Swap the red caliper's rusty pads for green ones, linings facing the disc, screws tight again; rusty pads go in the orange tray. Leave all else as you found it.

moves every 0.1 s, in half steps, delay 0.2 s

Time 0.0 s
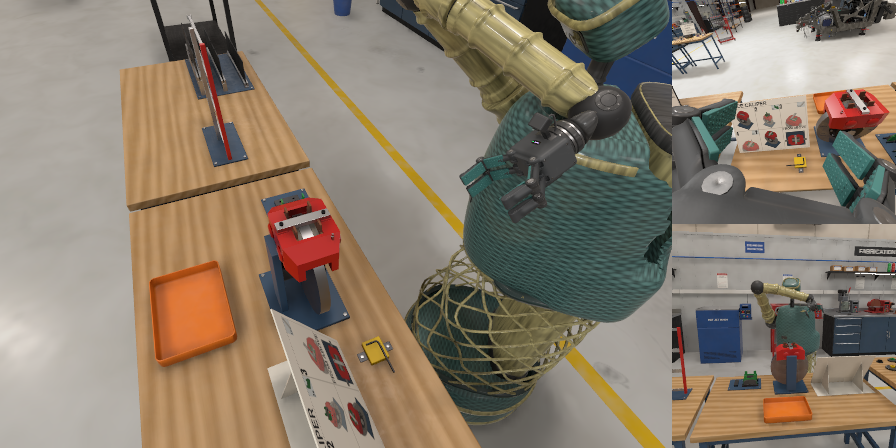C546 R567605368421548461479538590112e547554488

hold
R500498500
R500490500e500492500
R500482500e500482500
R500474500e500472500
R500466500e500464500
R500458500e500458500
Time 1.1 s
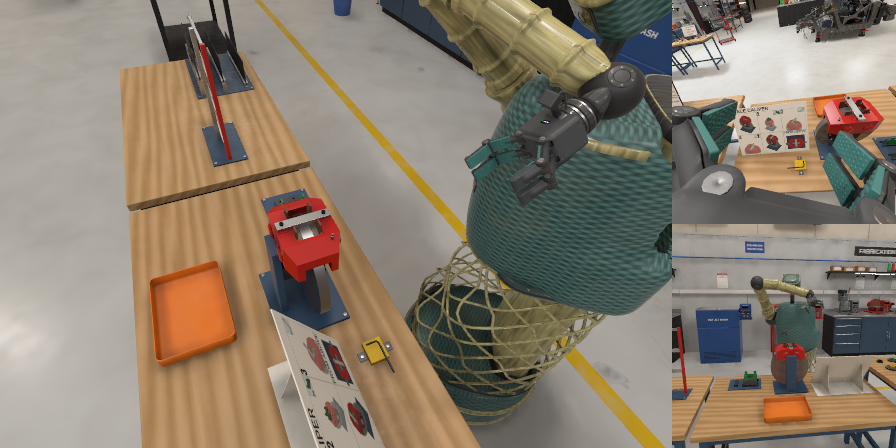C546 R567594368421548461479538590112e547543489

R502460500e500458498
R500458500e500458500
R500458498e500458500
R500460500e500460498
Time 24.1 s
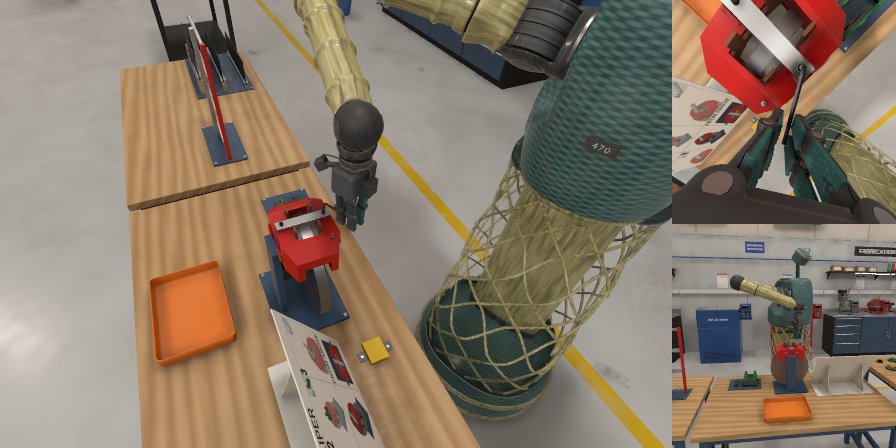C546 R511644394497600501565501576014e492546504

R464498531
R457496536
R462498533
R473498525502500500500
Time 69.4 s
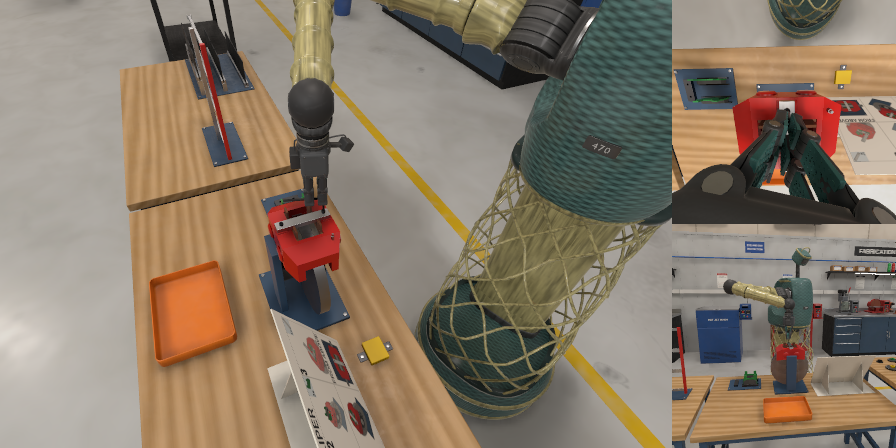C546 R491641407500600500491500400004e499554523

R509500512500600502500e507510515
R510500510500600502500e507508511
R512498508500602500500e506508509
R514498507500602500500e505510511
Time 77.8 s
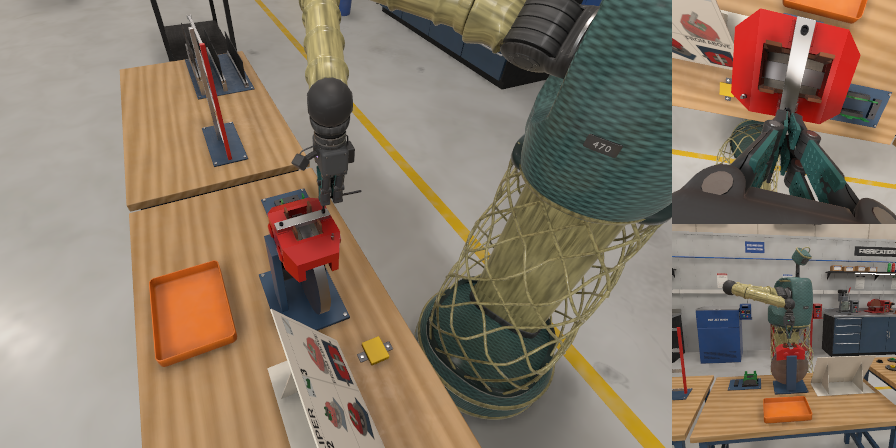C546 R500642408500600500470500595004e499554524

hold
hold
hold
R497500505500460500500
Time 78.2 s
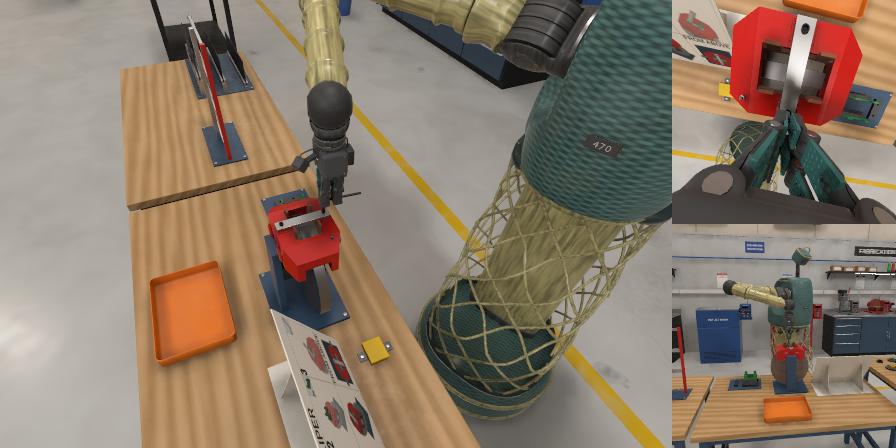C546 R500643408500600500470500595004e499555524

R494498510500418500500
R492498510500402500500
R490498508500402500500
R487498507500402500500
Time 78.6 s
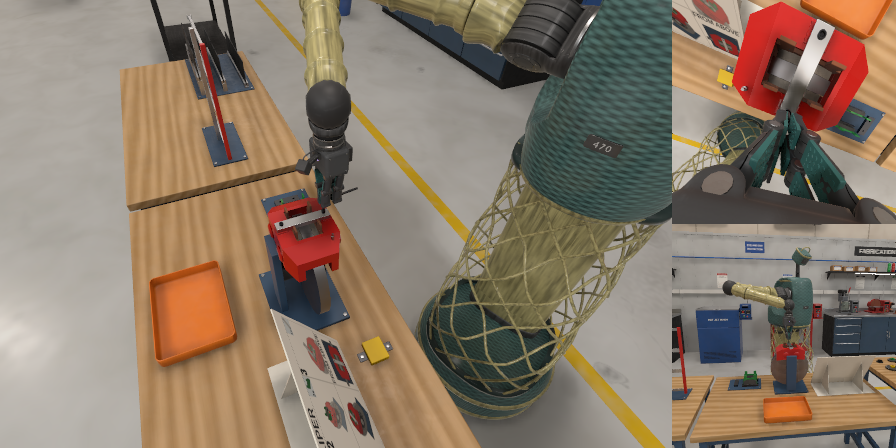C546 R499643409500600500436500577004e500556526

R487498505498400502500
R486498501498400502500e503508505
R485498499500402502500e500504498
R487498495500402500500
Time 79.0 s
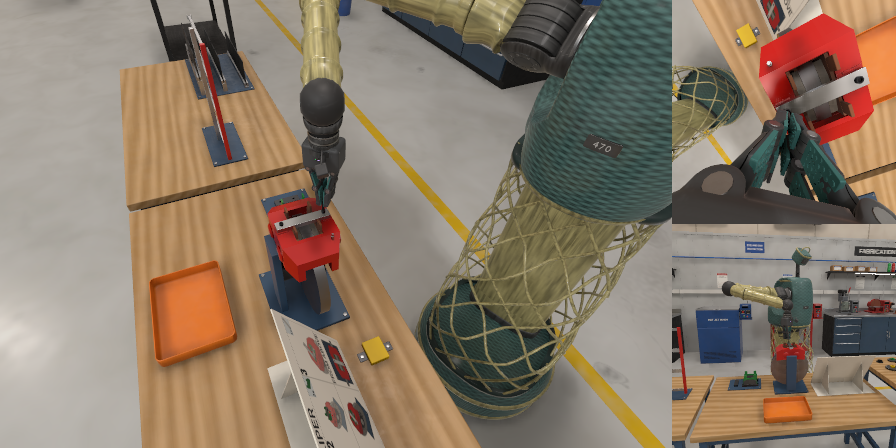C546 R496643411500600500401500514004e501557528

R486498493500402500500
R488498490498400502500
R489498488498398502500
R491498488498398500500
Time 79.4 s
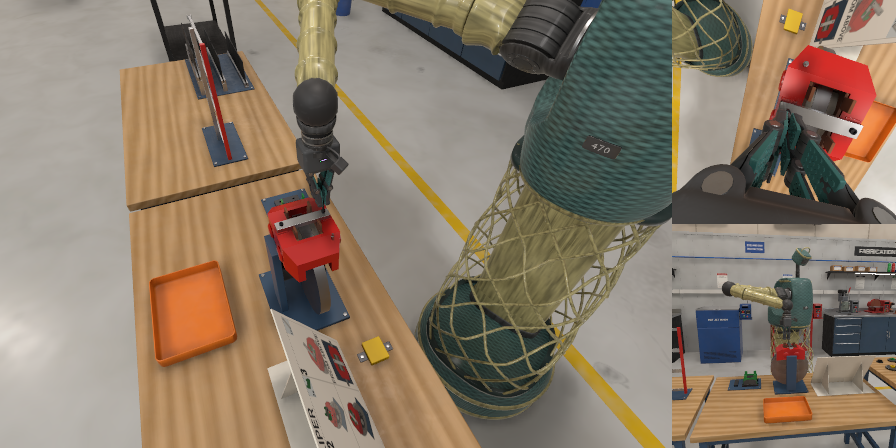C546 R493643410501600500412501452004e500557526

R493498485500396500500
R496498484500396500500
R500498484498394502500
R502498483498396500500e493496487
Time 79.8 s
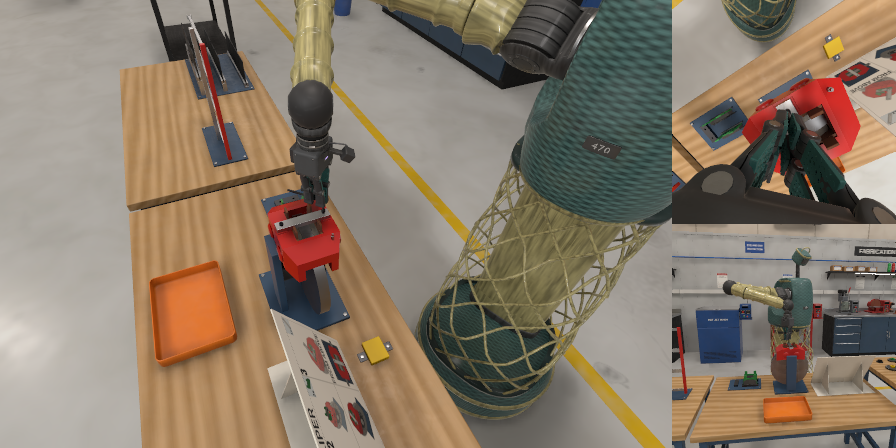C546 R491643408501600500469500405004e499554523

R505498485498396500500
R507498486500396500500
R510500488500396500500
R512500489500396500500
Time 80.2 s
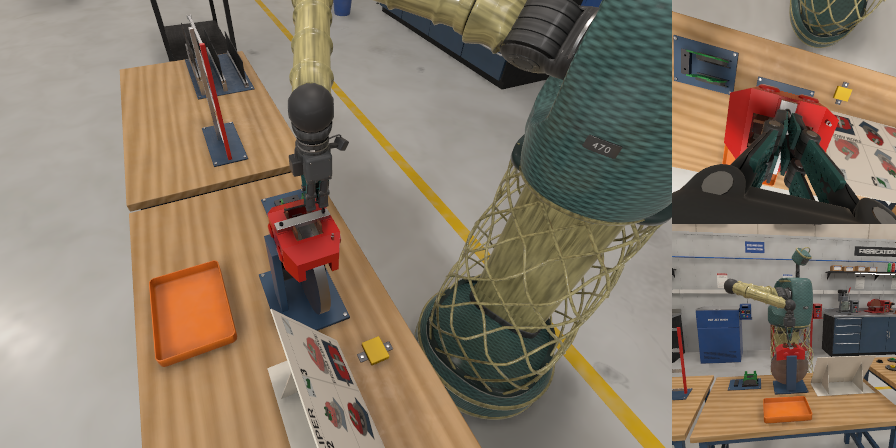C546 R492642405500600500545500411004e498552520

R515498493498396500500
R511496495498418500500
R505490497500460500500
R498486500502512500500
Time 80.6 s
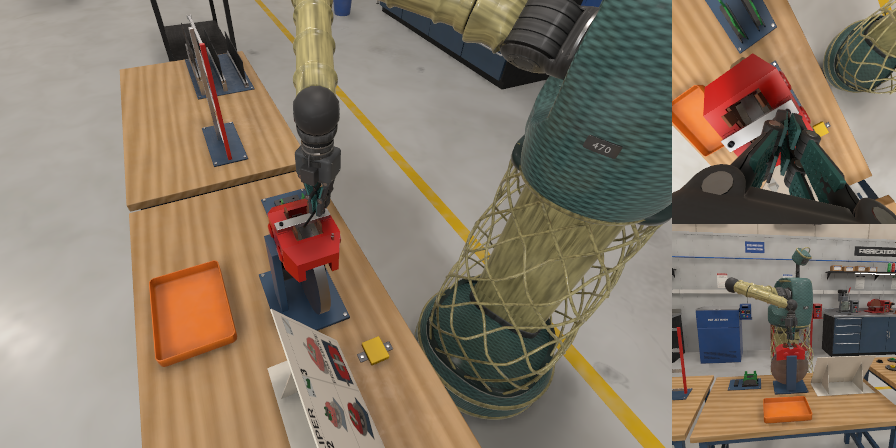C546 R495642402499600500597501475004e497550517

R492488502500562500500
R489496505500590500500e503510512
R490498508500598500500
R492500510500600500500
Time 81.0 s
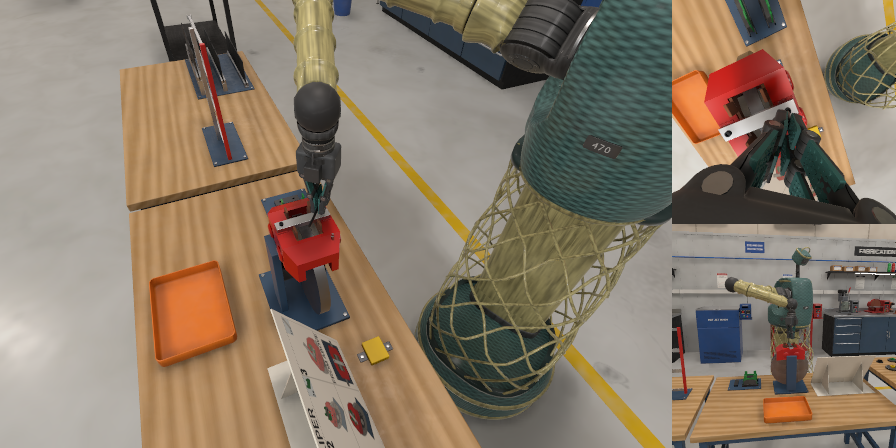C546 R494640402500600500590500456004e497550518

R494498512500602500500
R497498513500600500500
R497498515500600502500
R501500514502598502500
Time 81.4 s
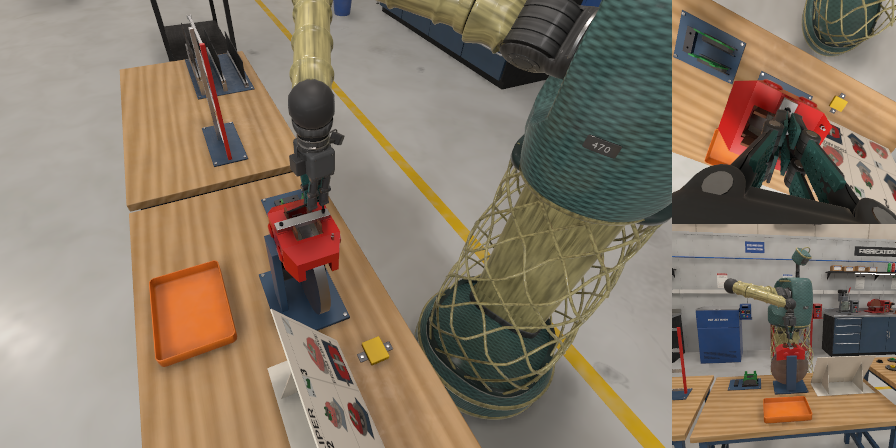C546 R492640405500600500545500411004e498552521

R503500514500600500500
R505500511500602500500
R509498512500600500500
R510498510500600500500
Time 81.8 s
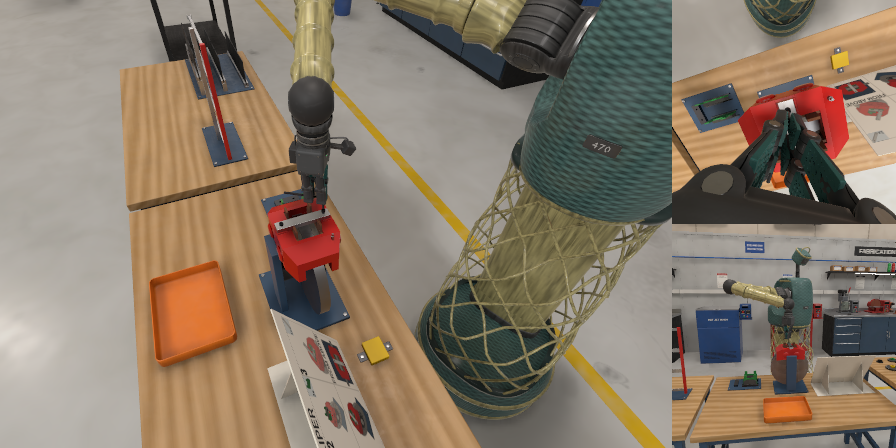C546 R491640408500600500464500407004e500554525

R512500508500600500500e505516513
R514500507502600500500e504512507
R517500504500600500500e504510507
R516498500500600502500
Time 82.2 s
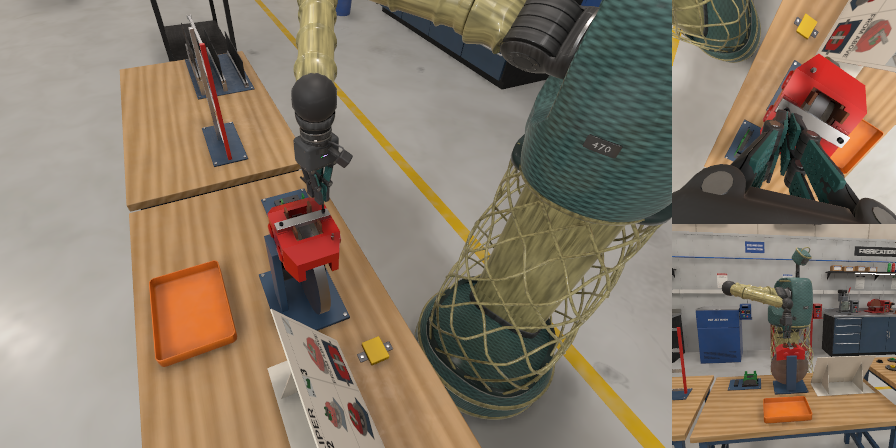C546 R493640410500600500415500448004e501556527

R516498498500600500500
R515500495500600500500
R515498493500602500500
R512498491500600500500
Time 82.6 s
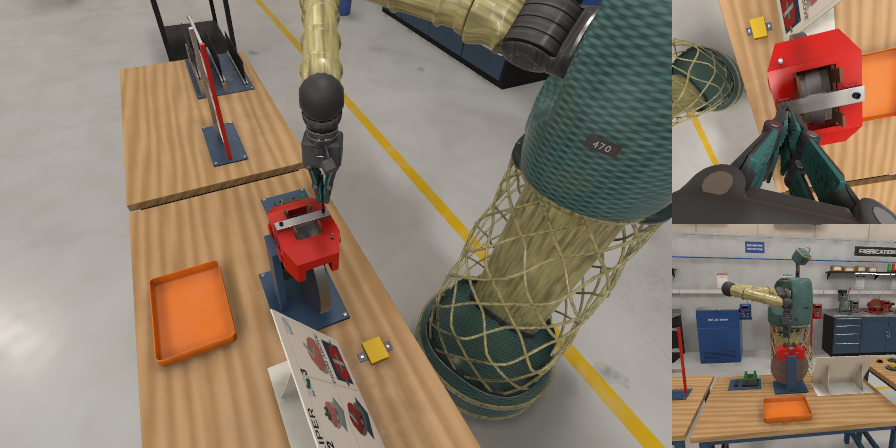C546 R496640411500600500402500519004e501557528

R512500489500600500500
R510500490500586500500
R506502490500564500500
R503502493500538500500
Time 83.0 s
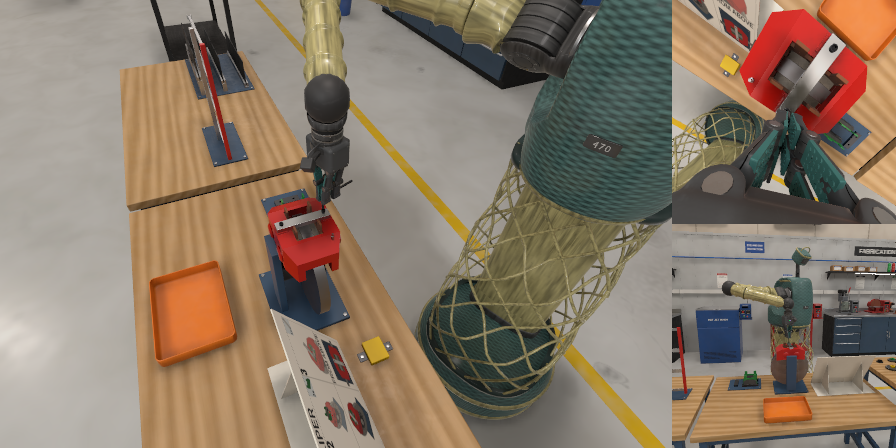C546 R499640409500600500447500585004e500555525

R502502498500516500500
hold
hold
hold
